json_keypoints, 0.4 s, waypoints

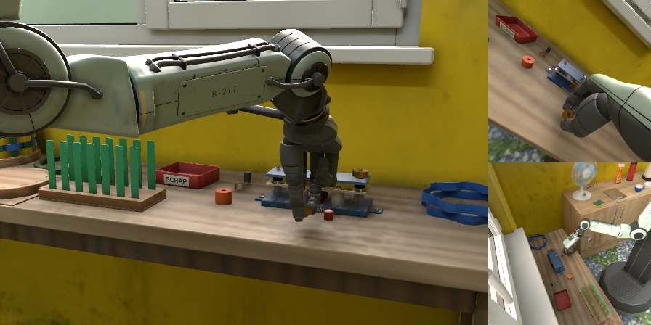R 470 -358 40, 1 0 -100, 96 -27 1, 18, tips 19 37 149, 30 73 150, 8 75 150, -13 51 67. Camera -351 -340 304, 97 9 -23, 9 -100 0
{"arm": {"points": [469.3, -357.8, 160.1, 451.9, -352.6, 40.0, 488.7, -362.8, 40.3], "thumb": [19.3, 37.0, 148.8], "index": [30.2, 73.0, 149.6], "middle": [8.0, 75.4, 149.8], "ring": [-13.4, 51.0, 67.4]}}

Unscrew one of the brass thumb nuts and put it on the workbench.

{"arm": {"points": [467.3, -359.5, 141.2, 455.1, -356.0, 21.3, 478.1, -362.2, 21.1], "thumb": [20.0, 50.2, 145.4], "index": [29.4, 67.6, 147.8], "middle": [8.2, 68.7, 147.2], "ring": [-13.3, 51.0, 67.3]}}
